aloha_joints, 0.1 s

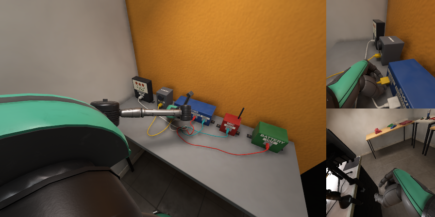R joints 37 22 -10 95 -20 -97 123, 611 -402 240, 77 -13 -63, -28 -95 -15, 10, tips 15 29 124, 15 65 125, 7 44 74, -10 40 66, -21 39 60. L joints 45 53 -63 92 12 -90 157, 546 403 44, 60 14 -79, 22 -98 0, 9, tips 15 -30 124, 15 -65 125, 7 -43 74, -10 -40 66, -21 -39 60. Torso joints 326. Base. Head 43 38. Camera 85 59 553, 55 54 -64, 69 -73 -3
[0.783, 0.917, -1.101, 1.610, 0.204, -1.566, 2.749, 0.09, 0.015, -0.030, 0.124, 0.015, -0.065, 0.125, 0.007, -0.043, 0.074, -0.010, -0.040, 0.066, -0.021, -0.039, 0.060, 0.653, 0.389, -0.179, 1.662, -0.357, -1.688, 2.139, 0.10, 0.015, 0.029, 0.124, 0.015, 0.065, 0.125, 0.007, 0.044, 0.074, -0.010, 0.040, 0.066, -0.021, 0.039, 0.060, 0.326, 0.000, 0.000, 0.000, 0.756, 0.655]

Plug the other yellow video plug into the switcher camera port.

[0.783, 0.916, -1.101, 1.609, 0.204, -1.566, 2.749, 0.05, 0.015, -0.033, 0.124, 0.015, -0.064, 0.125, 0.007, -0.043, 0.074, -0.010, -0.040, 0.066, -0.021, -0.039, 0.060, 0.653, 0.389, -0.179, 1.662, -0.357, -1.688, 2.139, 0.11, 0.016, 0.029, 0.124, 0.015, 0.064, 0.125, 0.007, 0.044, 0.074, -0.010, 0.040, 0.066, -0.021, 0.039, 0.060, 0.326, 0.000, 0.000, 0.000, 0.755, 0.655]
